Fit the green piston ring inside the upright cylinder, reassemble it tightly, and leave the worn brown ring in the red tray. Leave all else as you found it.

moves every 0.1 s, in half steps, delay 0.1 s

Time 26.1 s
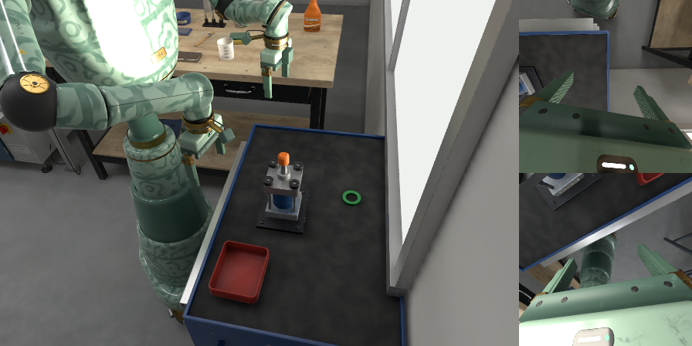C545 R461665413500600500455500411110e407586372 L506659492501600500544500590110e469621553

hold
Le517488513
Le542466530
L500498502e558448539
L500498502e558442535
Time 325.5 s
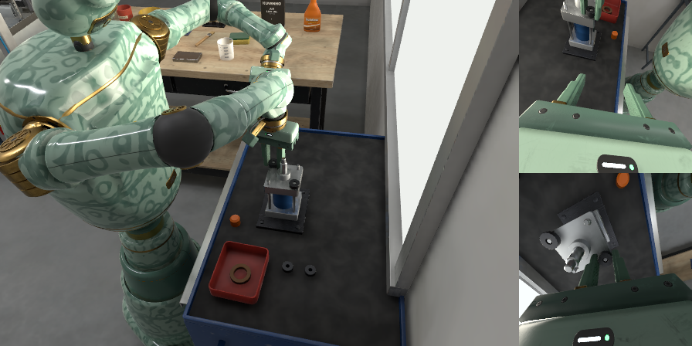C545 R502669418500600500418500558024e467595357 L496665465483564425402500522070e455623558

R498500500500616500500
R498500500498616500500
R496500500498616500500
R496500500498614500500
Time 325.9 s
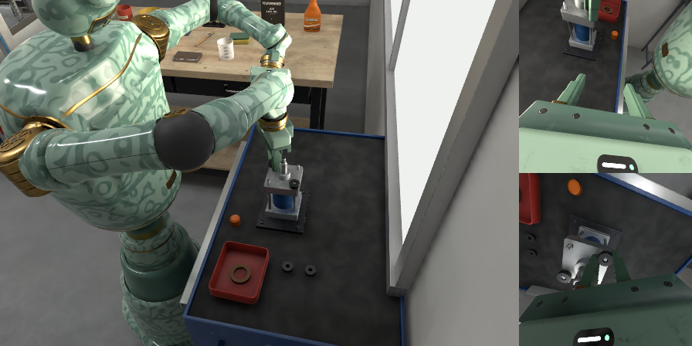C545 R502669418500600500488500599024e467596357 L496665465483564425402500522070e455623558

R496500500498616500500
R496500502498616500500
R496500502498616500500
R496500502500612500500
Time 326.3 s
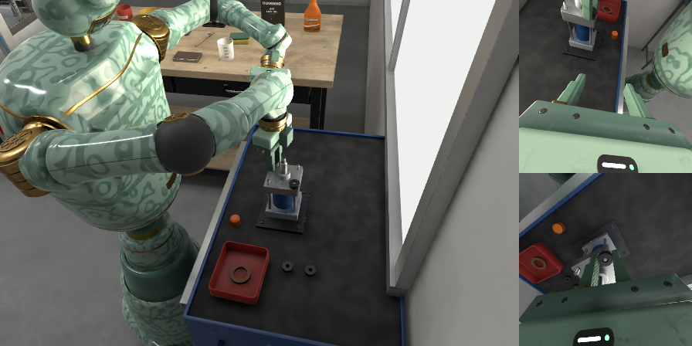C545 R502669418501600500565499576024e467597356 L496665465483564425402500522070e455623558

R498500502500594502500
R498500502500572502500
R498500502500560500500
R498500502500558500500
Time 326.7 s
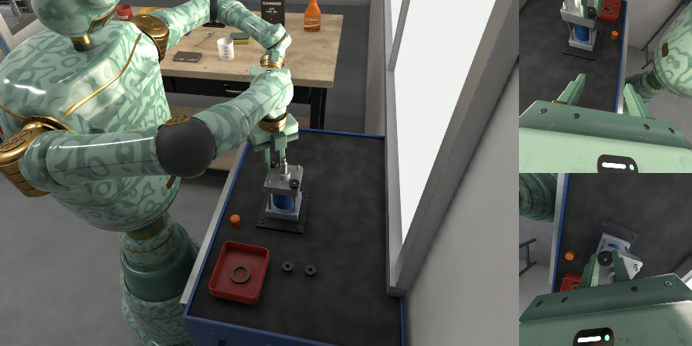C545 R502669417501600500596499528024e467598356 L496665465483564425402500522070e455623558

R498500502500558500500
R498500502500558500500
R498500502500558500500
R498500500500556502500
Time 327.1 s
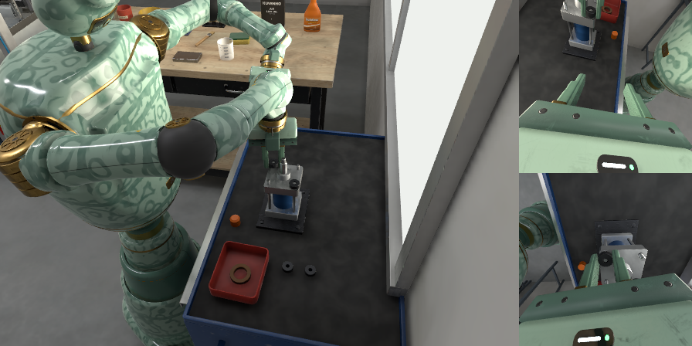C545 R502669418501600500599499488024e468599356 L496665466483564425402500522070e455623558

R498500500500538502500
hold
hold
hold
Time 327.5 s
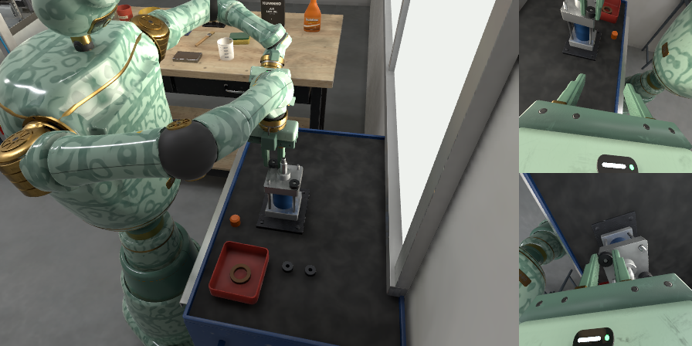C545 R502669418500600500596500472024e468599356 L496665465483564425402500522070e455623558

R498500500500502500510
R498500500500502500505
hold
hold
hold
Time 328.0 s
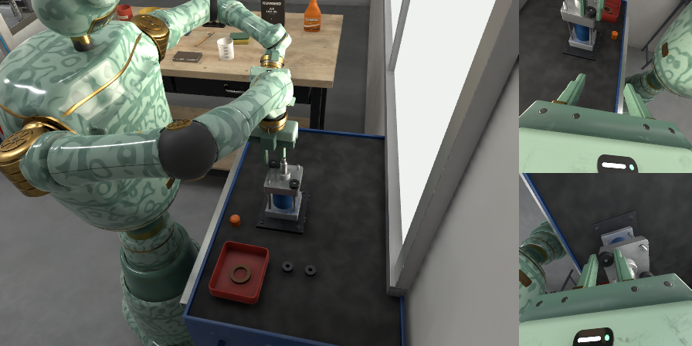C545 R501669418500600500596500472029e468599356 L496665465483564425402500522070e455623558

hold
R498480500500498500500
R498458498500490500500
R500430494500462500500
R501412484500436500500
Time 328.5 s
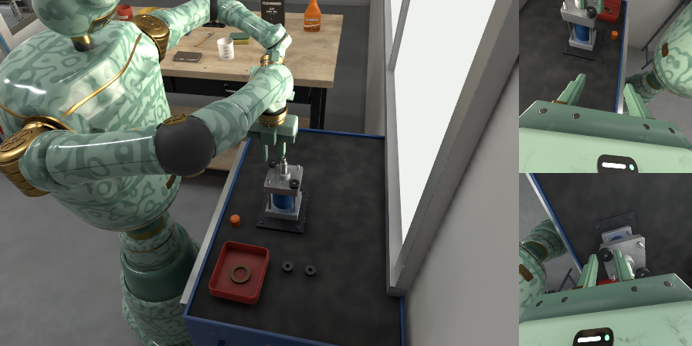C545 R501661417500600500598500483029e466595355 L496665465483564425402500522070e455623558

R504416462500424500500
R507438438500422500510
R508484414500416500500
R511528400502410500500
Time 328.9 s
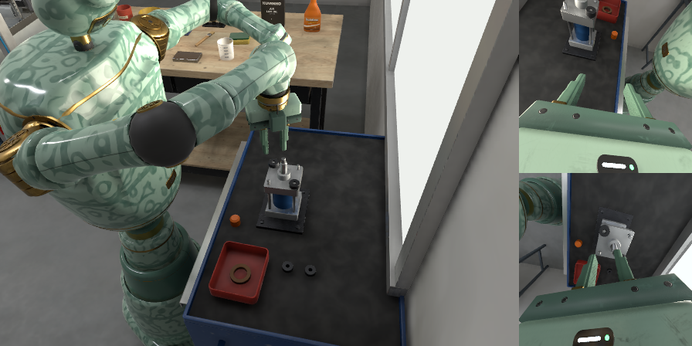C545 R503649406501600500592499538039e461587347 L496665466483564425402500522070e455623558

R511562398500406502500
R509576404500406500500
R509582410500404500500
R509586412500404500500
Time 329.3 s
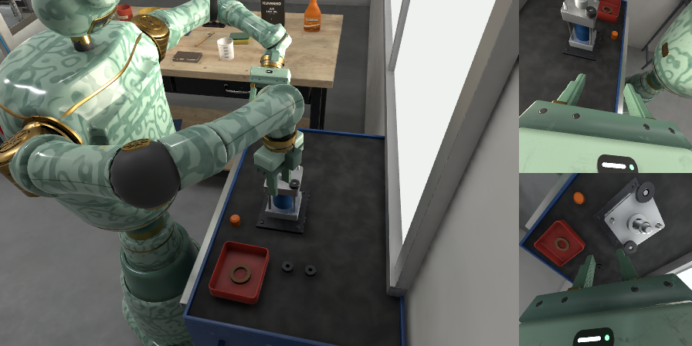C545 R505664385500600501548500588039e457594333 L496665465483564425402500522070e455623558

R508588414500404500500
R508590416500406498500
R508586426500412498500
R505580440500420500500
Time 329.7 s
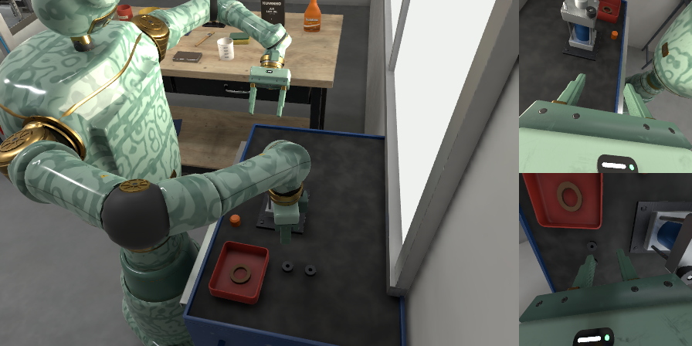C545 R507683368500600500483499599039e454604325 L496665465483564425402500522070e455623558

R504562462500440500500
R501544480500460498500
R500522492500480498500
hold
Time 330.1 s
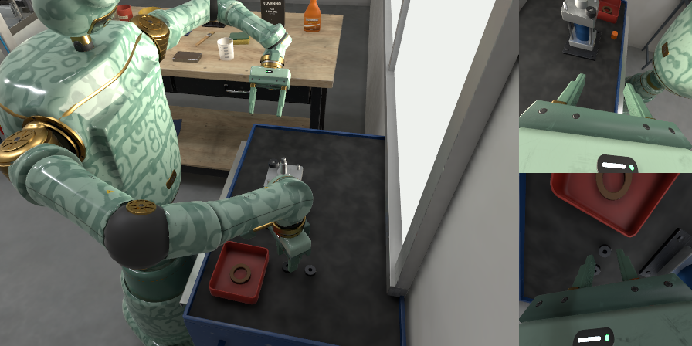C545 R507693362500600500452500588039e454609323 L496665465483564425402500522070e455623558

hold
R498498502
R498502502
R500516502
R502530502
R502534502
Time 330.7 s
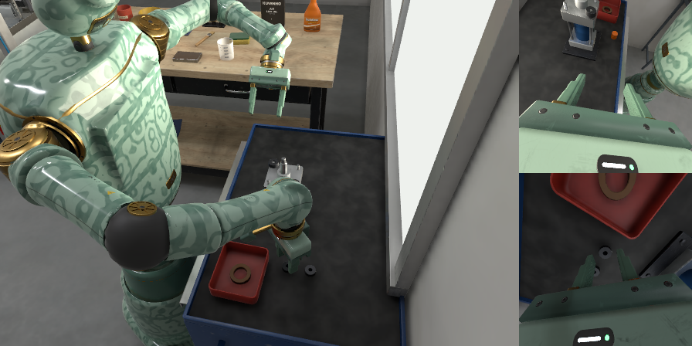C545 R507695363500600500452500588039e455611324 L496665465483564425402500522070e455623558

R500530500
R498518500
hold
hold
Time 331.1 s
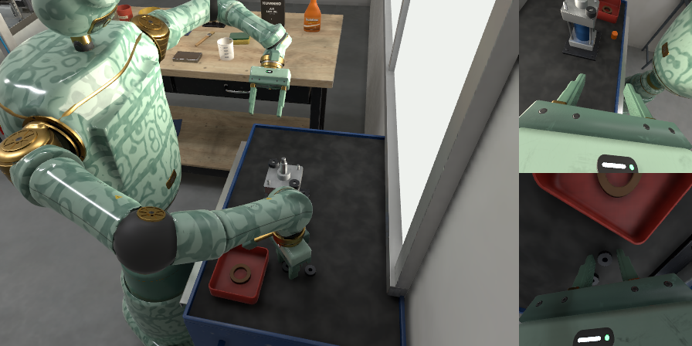C545 R508700363500600500452500588039e455614324 L496665465483564425402500522070e455623558

R500498500500500500475
hold
hold
hold
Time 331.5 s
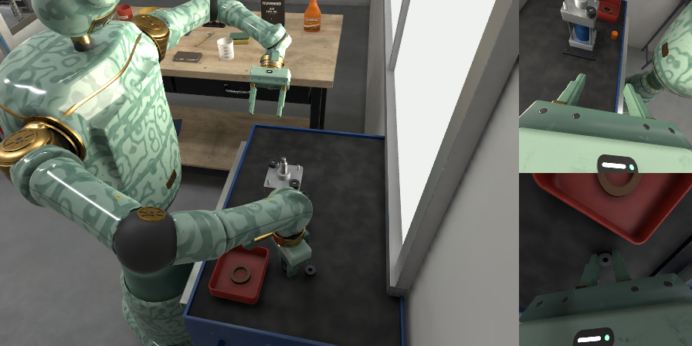C545 R508700363500600500452500588025e455613324 L496665465483564425402500522070e455623558

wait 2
R498484500500486500500
R498466502500468500500
R498442506500438500500
R497424512500412500500e496444504
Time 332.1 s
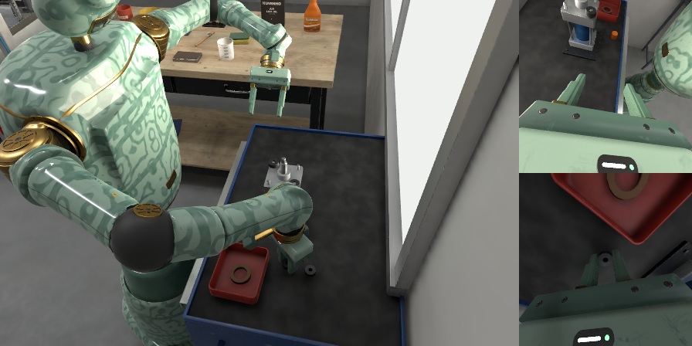C545 R508694363500600500433500574025e455609324 L496665465483564425402500522070e455623558

R495414520500392500500e495436510
R490414532500384500500
R488418547500382500500
R483430557500384502500
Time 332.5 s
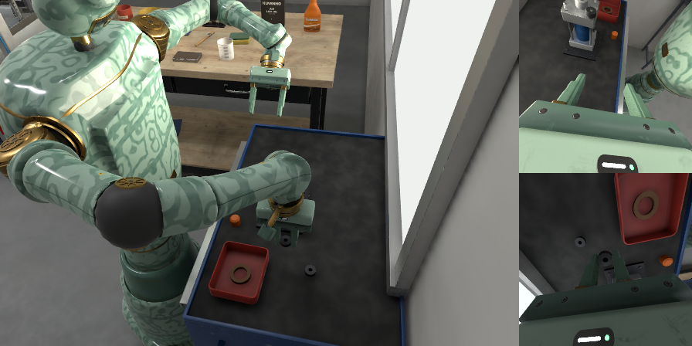C545 R506677370501600500400501503025e454597326 L496665465483564425403500522070e455623558

R482442569500382502500
R482452579500382502500
R480460583500382500500
R478466585502382500500
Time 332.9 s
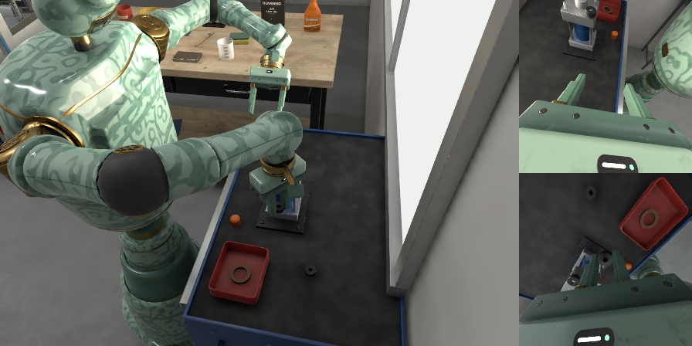C545 R503666386500600499431500427025e456590334 L496665465483564425402500522070e455623558

R478476583502388502500
R480482575500400500500
R487494555500424500500
R490504536502448500500
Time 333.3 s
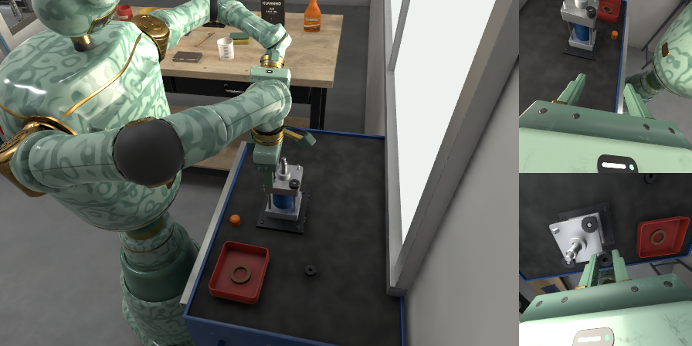C545 R499662401500600499495499400025e460587344 L496665466483564425403500522070e455623558

R495506516502474500500
hold
hold
hold
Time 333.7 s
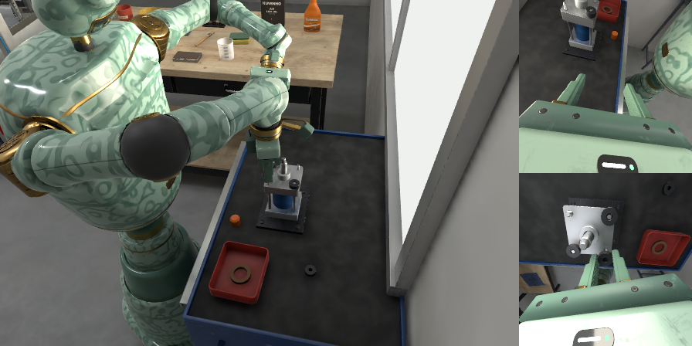C545 R498663403500600500507500400025e461588345 L496665465483564425402500522070e455623558

R498502498
R498504496
R498512496
R498516498
R498520500
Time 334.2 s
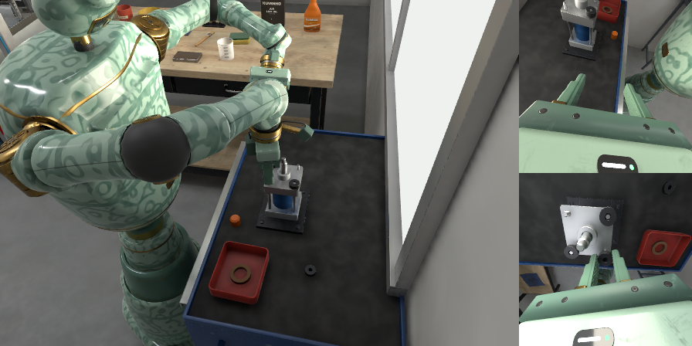C545 R498665402500600500507500400025e461589344 L496665465483564425402500522070e455623558

R500518500
R500512500
hold
hold
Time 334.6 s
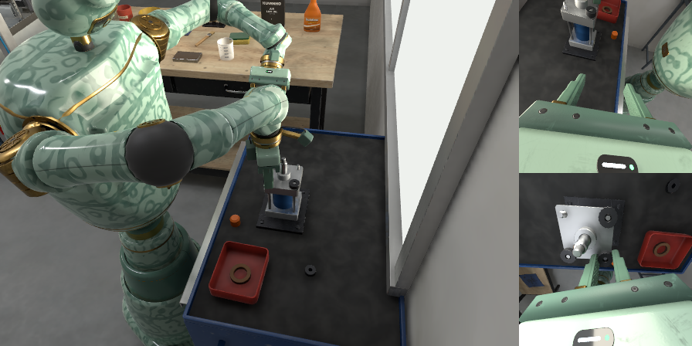C545 R498668402500600500507500400024e461590344 L496665465483564425402500522070e455623558

R498500500500514500500
R498500500500536500500
R498500500500574500500
R498500500500606500500
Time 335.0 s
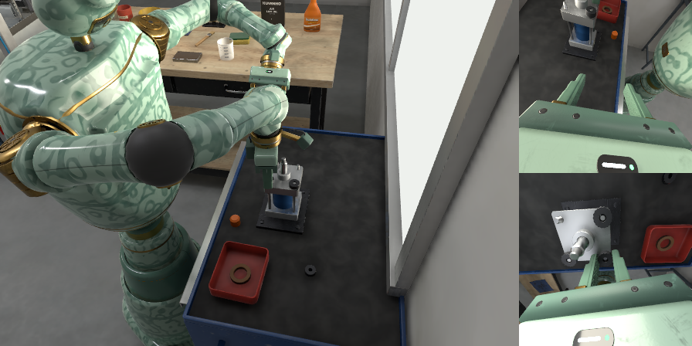C545 R498668403500600500480500402024e462590344 L496665465483564425402500522070e455623558

R498500500500620500500
R498500500500624500500e500498502
R498500500498626500500
R498500500498624500500
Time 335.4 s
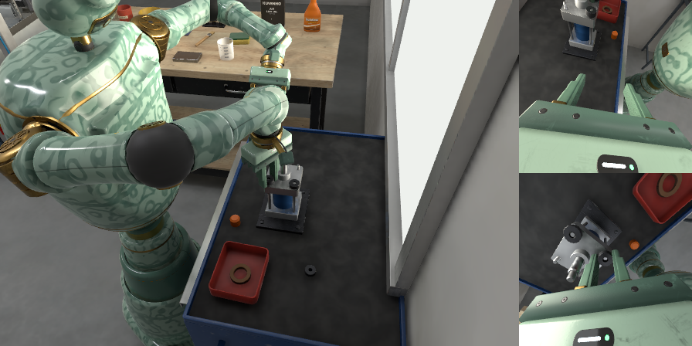C545 R498668403500600500412500453024e462590344 L496665465483564425402500522070e455623558

R498500498500624500500
R498500498500624500500
R498500498498626500500
R496500498500626500500
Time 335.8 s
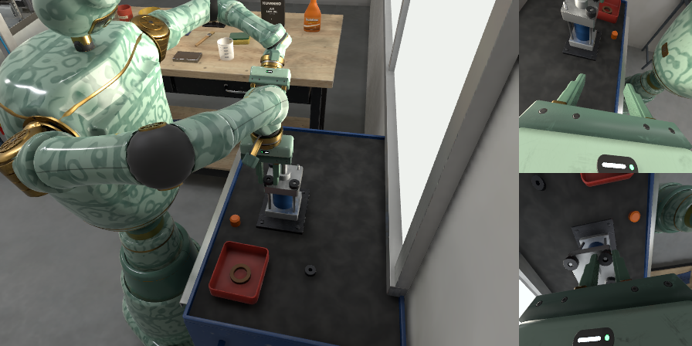C545 R498668403500600500408500540024e462592344 L496665466483564425402500522070e455623558

R496500500500624500500
R496500500498624502500
R496500500500626502500
R496500500500626500500
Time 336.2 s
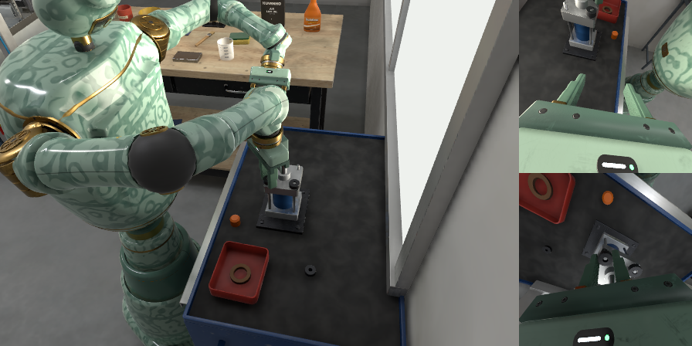C545 R498668403500600500474500597024e462593343 L496665465483564425402500522070e455623558

R496500500498624500500
R496500500500626502500
R496500500500624502500
R496500500498624500500
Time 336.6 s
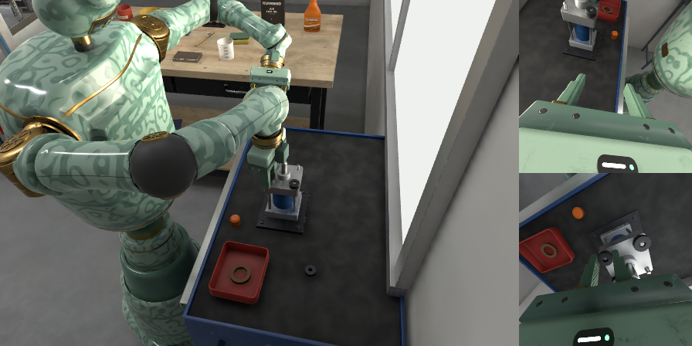C545 R498668402500600500559499581024e462595342 L496665465483564425402500522070e455623558

R496500502498626500500
R496500502500626502500
R496500502500624502500e502506500
R496500502500616500500
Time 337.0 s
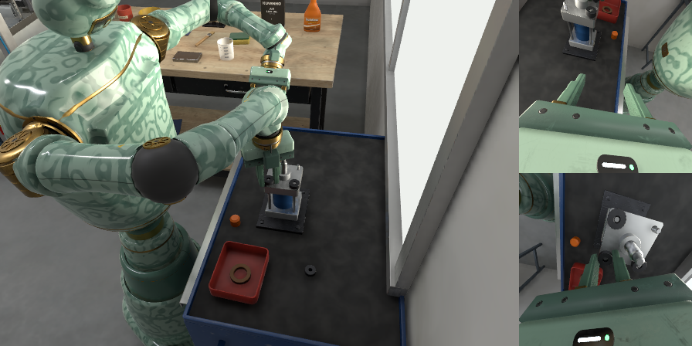C545 R498668402501600500600500503024e462596342 L496665465483564425402500522070e455623558

R498500502500574500500
R498500502500530502500
hold
hold
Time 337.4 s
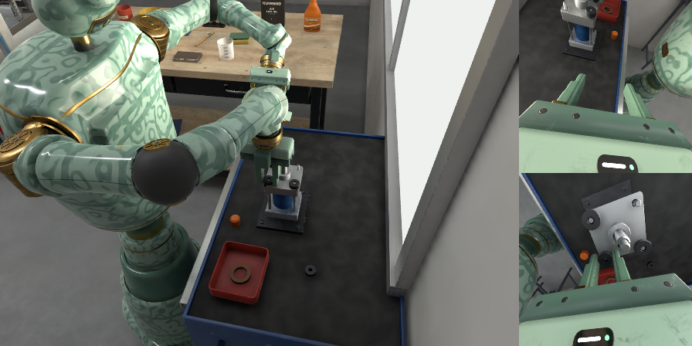C545 R498668402500600500595500470024e463597342 L496665465483564425402500522070e455623558

R498500502500484500510
R498500502500462500505
R498500502500426502500
R500500500500394502500
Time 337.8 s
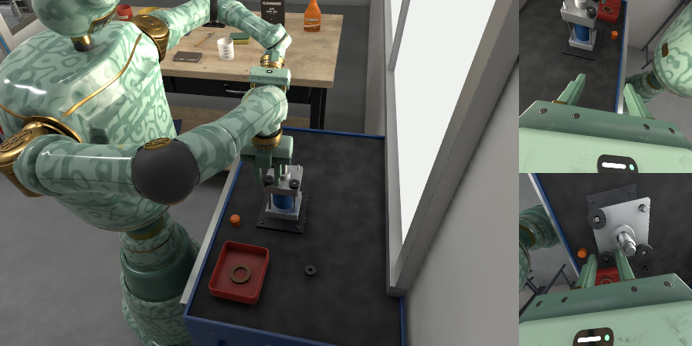C545 R498668403500600500600500496029e463596342 L496665465483564425402500522070e455623558

R500500500502378500500
R498498500502376500500
R498498500500374500500
R500498500500374500500
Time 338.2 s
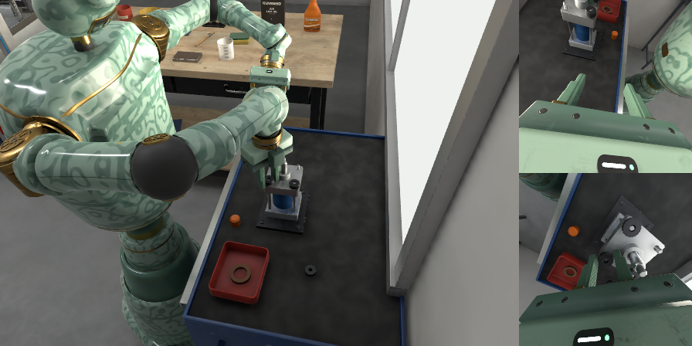C545 R498668403500600500566500575029e462595343 L496665465483564425402500522070e455623558

R500500500500374500500
R500498500502376500500
R498498500502376500500
R498498498500376500500
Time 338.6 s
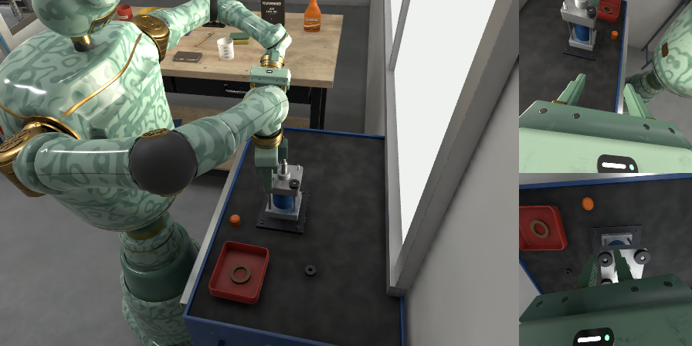C545 R498668403500600500483500598029e462593343 L496665465483564425402500522070e455623558

R498500500500374500500
R500500500500374500500
R500500500502376500500
R500498500502374500500
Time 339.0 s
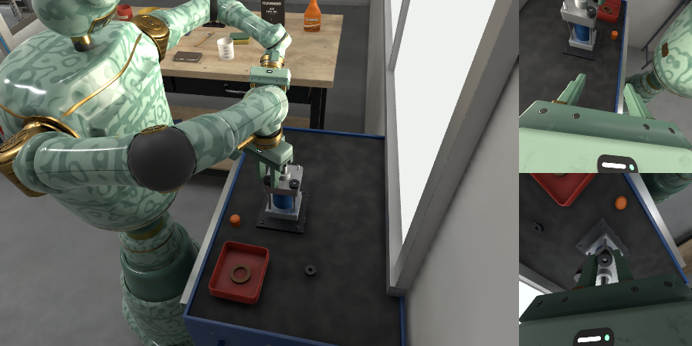C545 R498668403500600500412500548029e462592344 L496665465483564425402500522070e455623558

R498498500500374500500
R498498500500374500500
R500498500500376500500
R500500500502374500500
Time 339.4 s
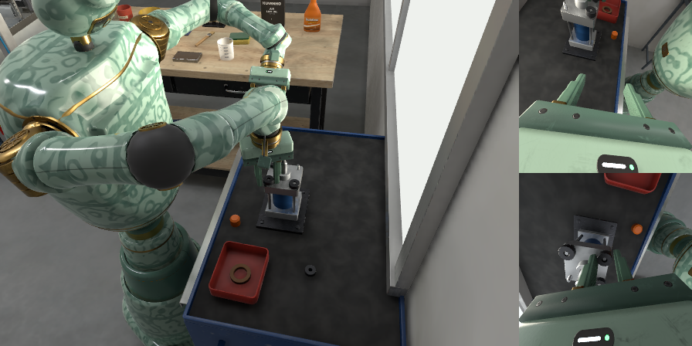C545 R498668403500600500408500461029e462591344 L496665465483564425402500522070e455623558

R500500500500374500500
R498500498500374500500
R498498500500376500500
R498498500500386502485
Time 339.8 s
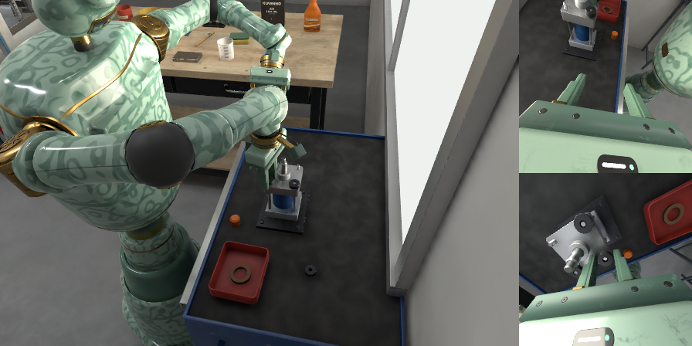C545 R498668403501600500474500403029e461590344 L496665465483564425402500522070e455623558

R500498500500440502500
R500500500500506500500
R500500500500566500500
R500500500500604500500
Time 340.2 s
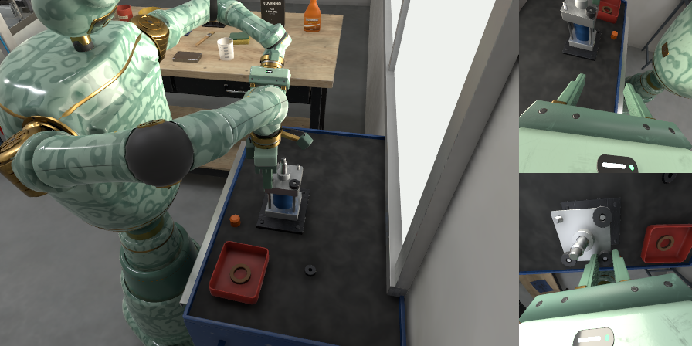C545 R498668403500600500481500402024e462591344 L496665465483564425402500522070e455623558

R500500500500624500500
R500500498498626500500e500498502
R500500498498624500500
R498500498498624500500
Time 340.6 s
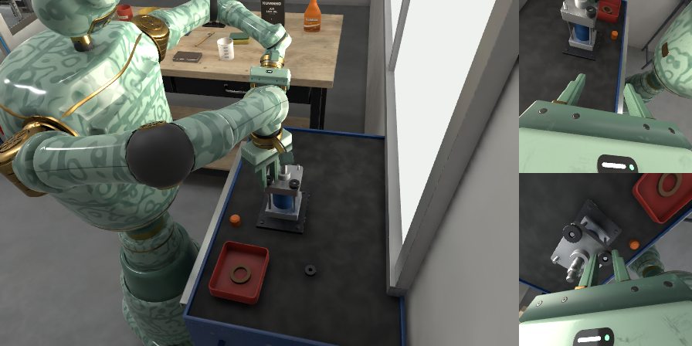C545 R498668403500600500412500453024e462591344 L496665466483564425402500522070e455623558

R498500498498626500500
R498500498498626500500
R498500498498626500500
R496500498498626500500
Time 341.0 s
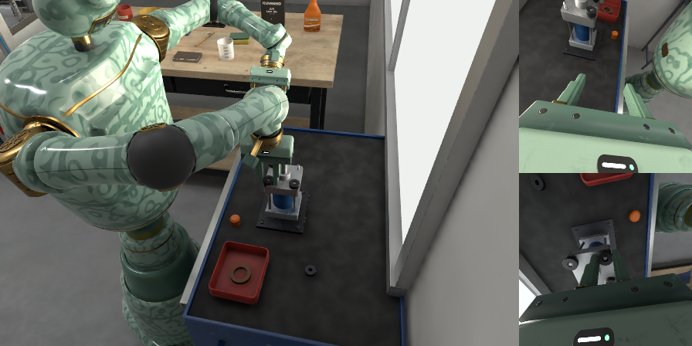C545 R498668403500600500408500540024e462592344 L496665466483564425402500522070e455623558

R496500498498624502500
R496500498500624502500
R496500498498626500500
R494502500498626500500
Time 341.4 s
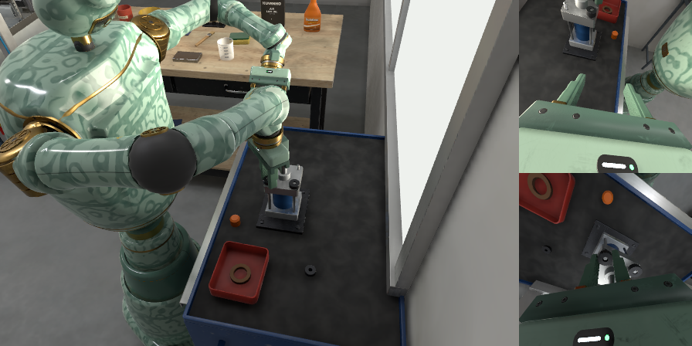C545 R499668403500600500474500597024e462593343 L496665466483564425402500522070e455623558

R494502500500626500500
R494502500500624500500e500500500
R494502500500624502500
R494502502500624502500
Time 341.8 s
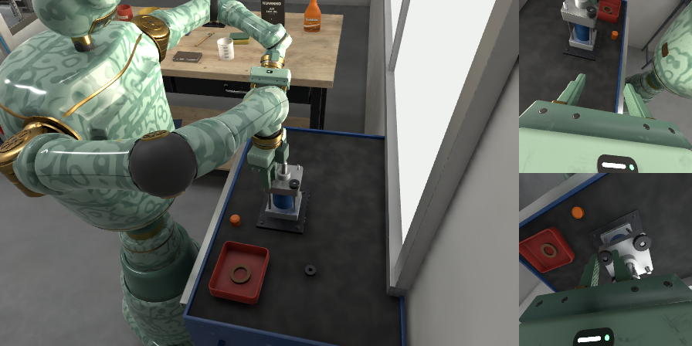C545 R499668402501600500559499580024e462594343 L496665465483564425402500522070e455623558

R496502502500626502500
R496502502500624502500
R496502502500626502500
R496502502500618502500
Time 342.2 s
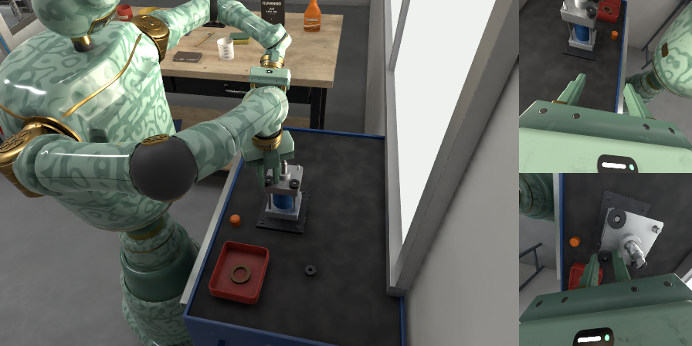C545 R498668402501600500600499503024e462596342 L496665465483564425403500522070e455623558

R498502502500574502500
R498502502500528502500
hold
hold
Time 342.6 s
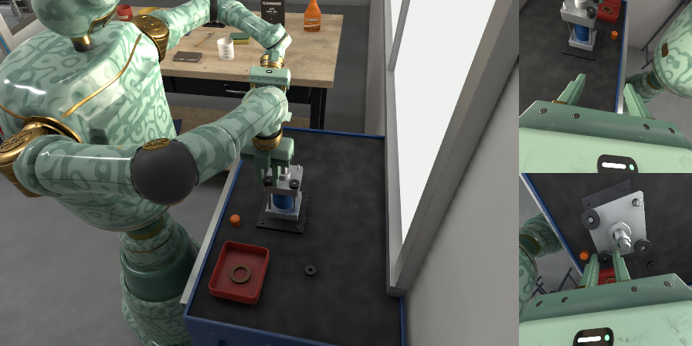C545 R498668402501600500595499470024e462597341 L496665465483564425402500522070e455623558

R500500500500500500500
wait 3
R500500502500484500510
R498502504500462502506
R498502502500426502500
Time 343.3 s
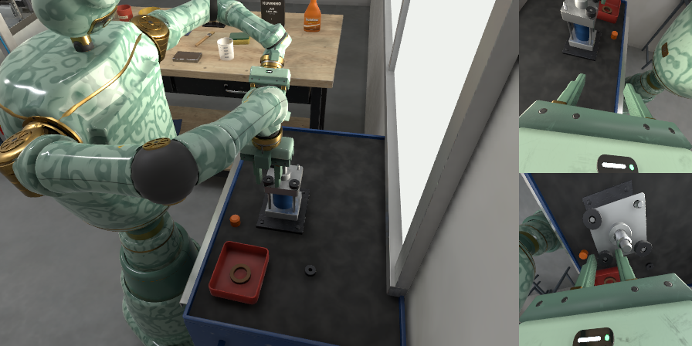C545 R498669402500600500598500482030e463596342 L496665465483564425402500522070e455623558

R498500500500396500500
R498498500502378500500
R498498500502376500500
R500498500500374500500
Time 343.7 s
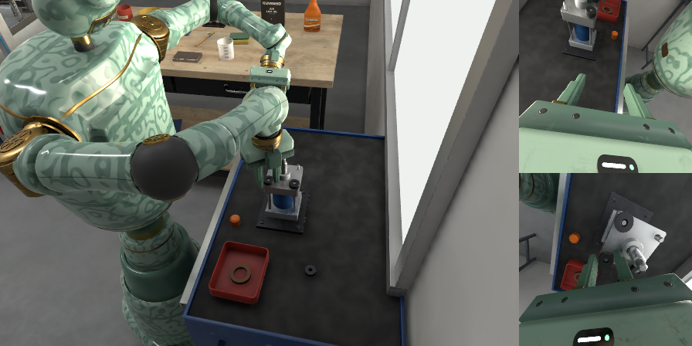C545 R498669402500600500581500558030e462595342 L496665465483564425402500522070e455623558

R500500500500374500500
R500500500500374500500
R498498500502374500500
R498498500502376500500
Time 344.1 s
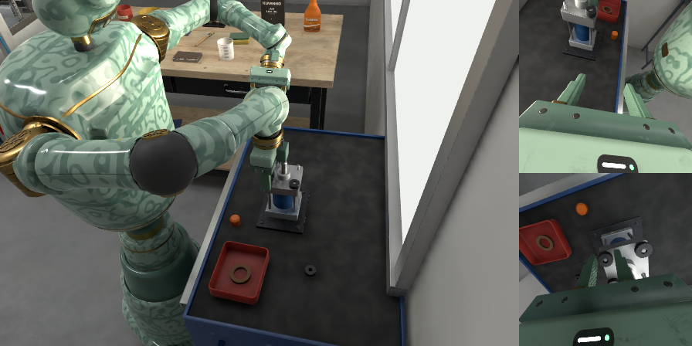C545 R498669403500600500504500600030e462593343 L496665465483564425402500522070e455623558

R498498500500376500500
R500500500500376500500
R500500500502374500500
R500498500502376500500
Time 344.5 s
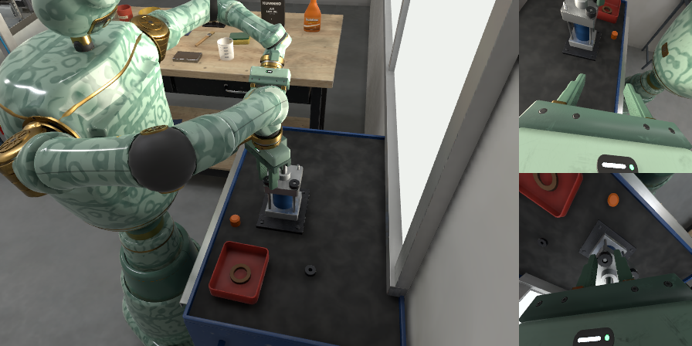C545 R498669403500600500424500565030e462592344 L496665466483564425402500522070e455623558

R498498500500376500500
R498498500500374500500
R500498500502374500500
R500500500502376500500
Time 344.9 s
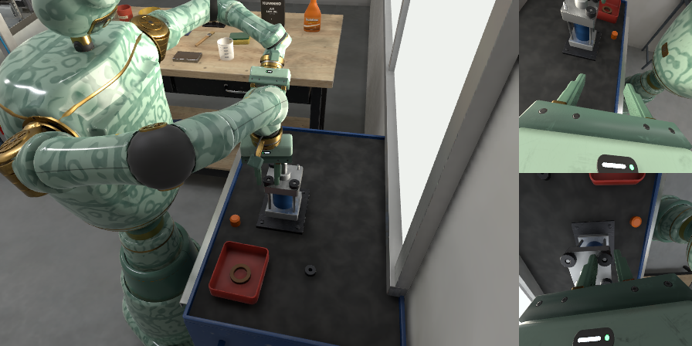C545 R498668403500600500402500482030e462591344 L496665466483564425402500522070e455623558

R500500498500376500500
R498500500500374500500
R498498500500374500500
R498498500500374500500
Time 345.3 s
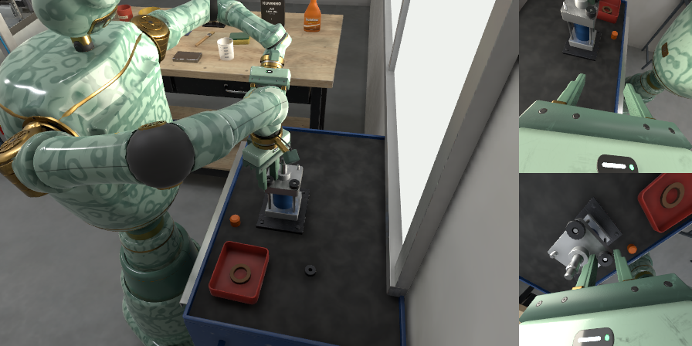C545 R498668403500600500453500412030e462591344 L496665465483564425402500522070e455623558

R500498500500386500484
R500500500500440500500
R500500500500506500500
R500500500500568500500
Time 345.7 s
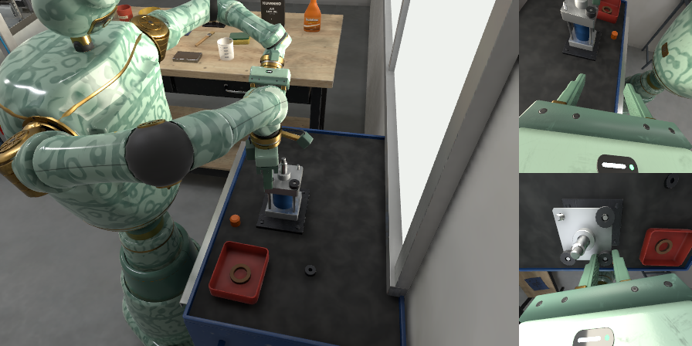C545 R498668402500600500496500400024e462590344 L496665465483564425402500522070e455623558

R500500500500606500500
R500500500500622500500
R500500500500624500500e500498502
R498500500500626500500
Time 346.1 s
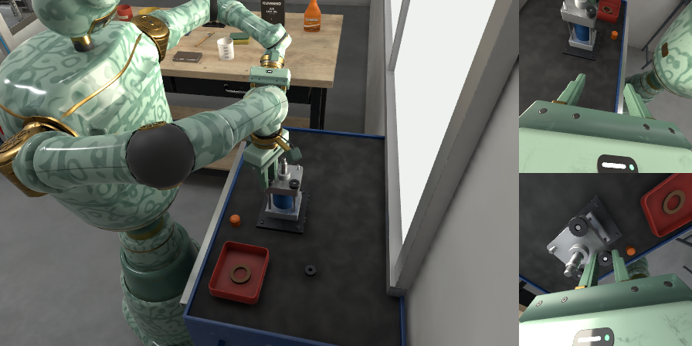C545 R498668403500600500424500435024e462591344 L496665465483564425402500522070e455623558

R498500498500624500500
R498500498500624500500
R498500498498626500500
R498500498498626500500
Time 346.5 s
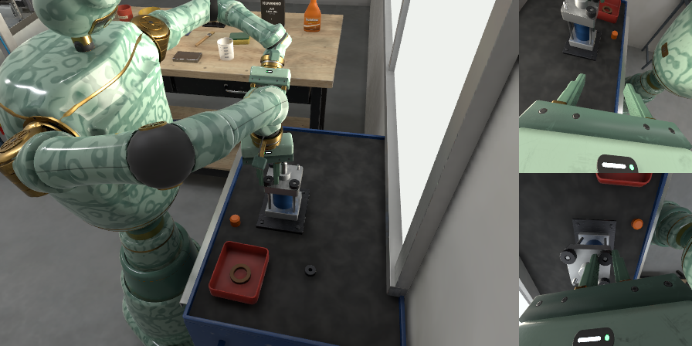C545 R498668403500600500402500518024e462591344 L496665466483564425402500522070e455624558

R498500498500626500500
R496500498500624500500
R496500498500624500500
R496500500500626500500
